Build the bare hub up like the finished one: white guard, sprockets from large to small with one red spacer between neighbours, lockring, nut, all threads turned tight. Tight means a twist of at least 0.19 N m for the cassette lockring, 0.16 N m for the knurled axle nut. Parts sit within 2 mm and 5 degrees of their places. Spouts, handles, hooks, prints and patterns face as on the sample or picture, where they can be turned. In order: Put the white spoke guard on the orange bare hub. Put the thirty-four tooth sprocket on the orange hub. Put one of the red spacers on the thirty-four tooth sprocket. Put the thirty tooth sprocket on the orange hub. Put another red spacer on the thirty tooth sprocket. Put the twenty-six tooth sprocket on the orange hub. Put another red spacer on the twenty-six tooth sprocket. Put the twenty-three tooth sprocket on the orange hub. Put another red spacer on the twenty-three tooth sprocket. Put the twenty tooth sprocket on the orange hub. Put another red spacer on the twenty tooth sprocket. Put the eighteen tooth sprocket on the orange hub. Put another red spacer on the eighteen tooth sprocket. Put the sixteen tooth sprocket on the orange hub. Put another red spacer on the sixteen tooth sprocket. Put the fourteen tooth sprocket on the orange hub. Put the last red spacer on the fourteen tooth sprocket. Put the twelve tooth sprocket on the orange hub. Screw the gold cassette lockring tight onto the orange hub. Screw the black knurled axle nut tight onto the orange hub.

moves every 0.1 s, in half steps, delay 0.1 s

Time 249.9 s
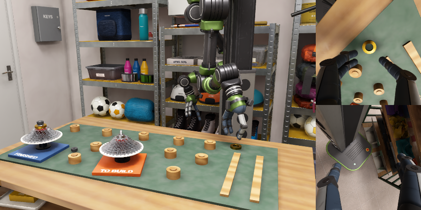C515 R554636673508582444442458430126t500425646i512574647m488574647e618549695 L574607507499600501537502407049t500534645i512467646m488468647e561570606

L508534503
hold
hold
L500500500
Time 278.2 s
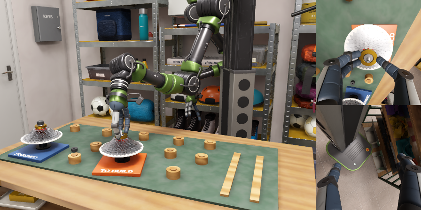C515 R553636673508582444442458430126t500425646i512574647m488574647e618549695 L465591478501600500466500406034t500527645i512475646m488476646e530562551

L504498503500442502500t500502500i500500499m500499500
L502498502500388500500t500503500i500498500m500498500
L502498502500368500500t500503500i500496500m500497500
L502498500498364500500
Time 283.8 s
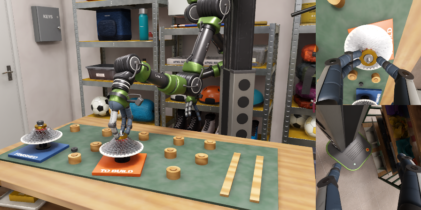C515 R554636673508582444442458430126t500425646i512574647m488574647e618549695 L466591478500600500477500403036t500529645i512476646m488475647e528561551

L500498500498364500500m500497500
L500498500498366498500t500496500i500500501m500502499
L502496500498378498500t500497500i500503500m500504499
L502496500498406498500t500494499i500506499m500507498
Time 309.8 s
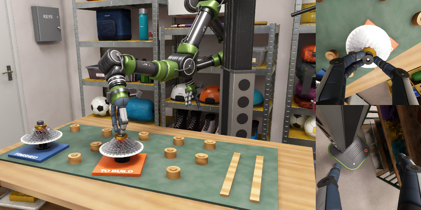C515 R554619673508582444442458430126t500425646i512574647m488574647e618533695 L465588478500600501522501402017t500519645i512485646m488485646e527544551

L502496502500630502500m500505498
L502496502497602504500
L500496500497560504500t500494498i500503499m500504499
L502496500500488502500t500498500i500501500m500501500
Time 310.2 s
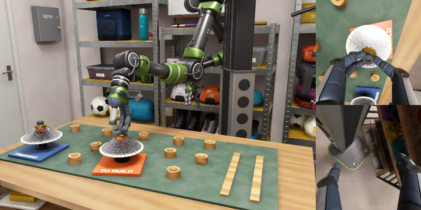C515 R554619673508582444442458430126t500425646i512574647m488574647e618533695 L465588478500600500452500412016t500518645i512485646m488485646e534548554

L502498502500424500500t500501500i500499500m500499500
L502498502500382500500t500503500i500498500m500498500
L502498502498368500500
L502496500498364500500
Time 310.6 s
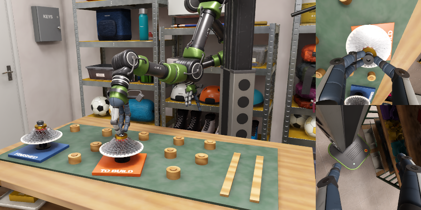C515 R553619673508582444442458430126t500425646i512574647m488574647e618533695 L465588478499600501493501400020t500521645i512484646m488484646e529545552

L502496500498364500500
L502496500498364500500
L502496502500370498500t500497500i500501500m500502500
L502496502500398498500
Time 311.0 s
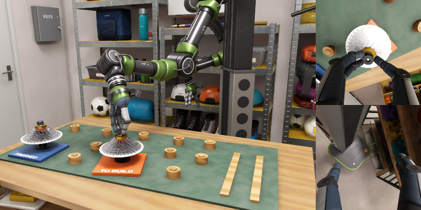C515 R553619673508582444442458430126t500425646i512574647m488574647e618533695 L466588478499600500569501427022t500521645i512483646m488483646e519537545

L502496500500440498500t500499500
L502498500500512500500t500499500i500501500m500502499
L502498502500576500500t500496499i500504499m500505498
L502498502500618500500t500495498i500505498m500505498
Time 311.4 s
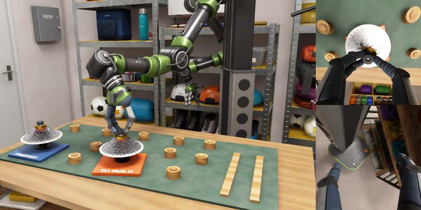C515 R553619673508582444442458430126t500425646i512574647m488574647e618533695 L465588478500600500585500447020t500520645i512483646m488484646e517536544

L502496502500632500500t500496498i500504498m500503499
L502496502500636500500t500495498
L502496502498638502500i500504499m500503499
L502496502498638502500t500494498i500505499m500504499
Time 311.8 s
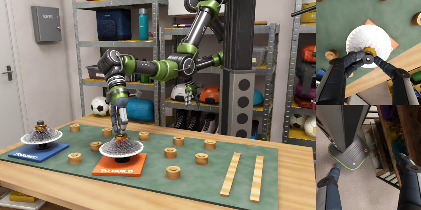C515 R553619673508582444442458430126t500425646i512574647m488574647e618533695 L465588478500600502522501403018t500520645i512484646m488485646e527544551

L502496502497632504500
L502496500497602504500t500493498
L502496500497560504500t500495499i500504499m500503499
L502496500500488502500t500498500i500501500m500501500
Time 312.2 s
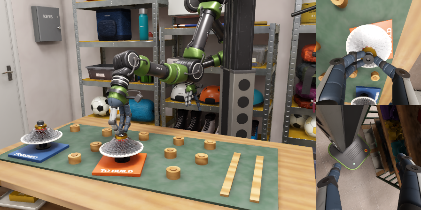C515 R553619673508582444442458430126t500425646i512574647m488574647e618533695 L465588478500600500453501412018t500519644i512485646m488485646e534548553

L502496500500426500500t500501500i500499500m500499500
L502496500500384500500t500502500
L502498502498368500500
L502498502498364500500t500501500
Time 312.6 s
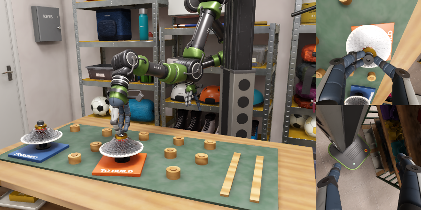C515 R553619673508582444442458430126t500425646i512574647m488574647e618533695 L466588478500600501493501400020t500521645i512484646m488484646e529545552

L500496502498362500500
L502496500498364500500
L502496500498370500500t500497500i500501500m500499500
L504496501500398498500
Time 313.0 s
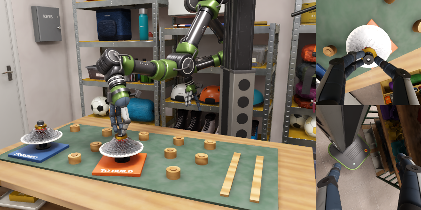C515 R553619673508582444442458430126t500425646i512574647m488574647e618533695 L465588478499600500569501428021t500522645i512484646m488483646e519537545

L504496501500432498500t500496500i500499500
L502496502500466498500t500499500i500502500m500502500
Lt500498499i500504499m500505499
Lt500500499i500504499
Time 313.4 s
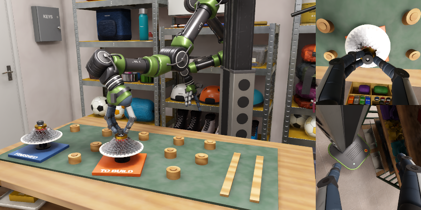C515 R553619673508582444442458430126t500425646i512574647m488574647e618533695 L466587478500600500592500460020t500519645i512483647m488482647e515533542

Lt500498499i500504499
Lt500497499i500504499m500504499
L504498503500508502500t500495499i500504499m500505499
L504498501500546502500
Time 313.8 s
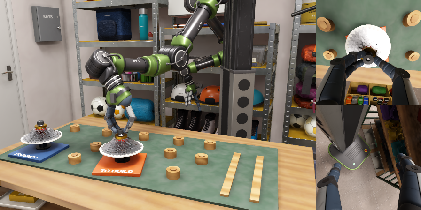C515 R553619673508582444442458430126t500425646i512574647m488574647e618533695 L465587478500600500591500460018t500520645i512485646m488484646e515533542

L502498500500590502500m500504499
L502498502500622500500
L502498502498632500500i500505498
L502498502498634500500t500495498m500505498
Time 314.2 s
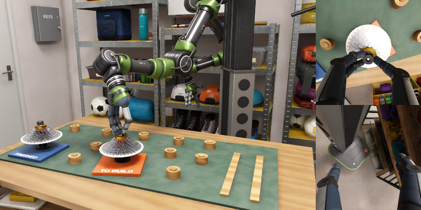C515 R554619673508582444442458430126t500425646i512574647m488574647e618533695 L465588478500600501550501414018t500519645i512485646m488485646e522541548

L502498500498636500500t500494498
L502498500500636500500t500493498i500506498m500506498
L502498500500630502500
L500498500498602502500
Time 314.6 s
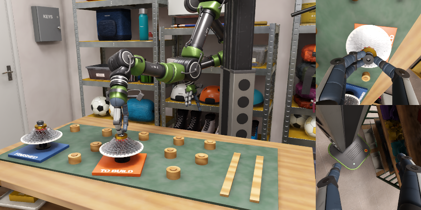C515 R553619673508582444442458430126t500425646i512574647m488574647e618533695 L465588478500600501471501404017t500519645i512486646m488485646e532547553

L500498500498560502500t500495499i500504499m500504499
L502498500498488502500t500498500i500502500m500502500
L502498502500424500500t500501500i500499500m500499500
L502498502500382500500t500503500i500498500m500498500
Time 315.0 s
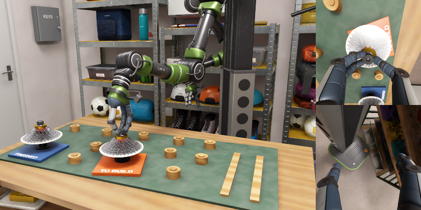C515 R554619673508582444442458430126t500425646i512574647m488574647e618533695 L465588478500600501464501407018t500520645i512485646m488484647e533547553

L500498502500368500500
L502498500498364500500
L502496500498364498500
L504496501498362498500
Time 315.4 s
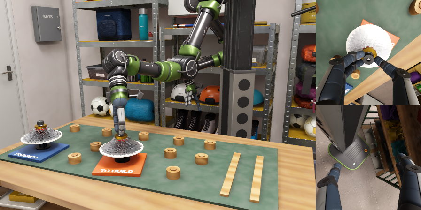C515 R553619673508582444442458430126t500425646i512574647m488574647e618533695 L465588478499600501543501410022t500522645i512483647m488482647e524542549

L502496502498368498500t500497500i500501500m500502500
L504496503498398498500t500496500
L504496501500440498500
L502498500500512500500t500499499i500502499m500502499
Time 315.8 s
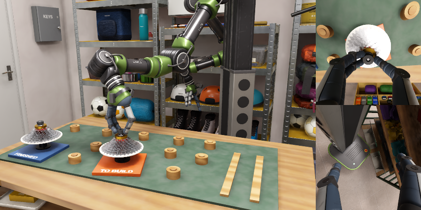C515 R553619673508582444442458430126t500425646i512574647m488574647e618533695 L466588478500600500589500454019t500520645i512484647m488483647e516534543

L502498500500576502500t500497499i500504499m500506498
L502498502500618502500t500495498i500506498m500507497
L502496502500634500500t500496499i500504499m500504499
L502496502498636500500t500495499i500504499
